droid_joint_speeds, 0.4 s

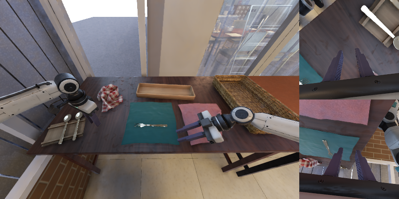R joints 62 71 -87 112 121 -44 -73, 378 -150 56, 1 75 -66, -100 2 0, 34. L joints 68 57 -73 104 77 -91 19, 452 297 63, 1 0 -100, 44 90 1, 34. Torso joints 360. Base. Head 0 45. Camera 152 0 532, 71 0 -70, 0 -100 0

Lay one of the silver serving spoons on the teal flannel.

[0.00, 0.00, 0.00, 0.00, 0.00, 0.00, 0.00, 0.73, -0.10, 0.42, 0.14, -0.20, 0.12, 0.08, 0.25, 0.74, 0.000, 0.000, 0.000, 0.000, 0.00, 0.00]
